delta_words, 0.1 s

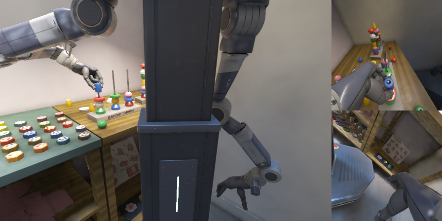R 300 625 599, 0 100 0, -80 0 60, 96, tips 15 -12 123, 21 106 124, 4 106 125, -13 107 122, -28 104 102. L -329 164 835, 46 84 -27, -52 1 -86, 16, tips 14 -24 124, 15 -65 125, 7 -45 62, -10 -43 56, -22 -42 51. Base. Camera 1172, 0 32 95, 100 -1 0

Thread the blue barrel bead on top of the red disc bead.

R right 0 L left 1 down 22 tipaway 0 close 15t501486497i502514496m500500500r500500500l500500500 B500500500
